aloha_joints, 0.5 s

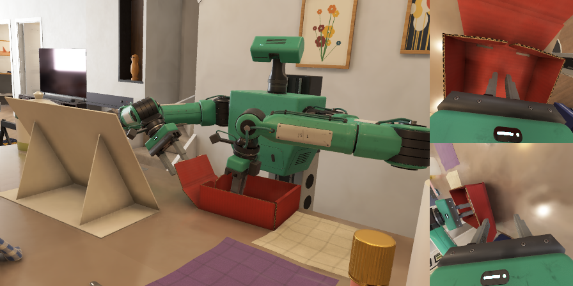R joints 83 33 -75 102 -68 67 -128, 545 13 997, -15 67 -73, 16 -71 -68, 56. L joints 96 55 -90 117 102 -84 -13, 499 209 952, -4 -19 -98, -97 -24 8, 18. Torso joints 552. Base. Camera 1220 814 1286, -70 -68 -20, -70 71 6
[1.683, 0.959, -1.575, 2.050, 1.783, -1.468, -0.233, 0.16, 1.455, 0.578, -1.316, 1.772, -1.188, 1.163, -2.231, 0.51, 0.552, 0.000, 0.000, 0.000]

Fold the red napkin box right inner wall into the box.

[1.710, 1.032, -1.589, 2.094, 1.728, -1.572, -0.270, 0.49, 1.454, 0.578, -1.316, 1.772, -1.188, 1.163, -2.232, 0.51, 0.552, 0.000, 0.000, 0.000]
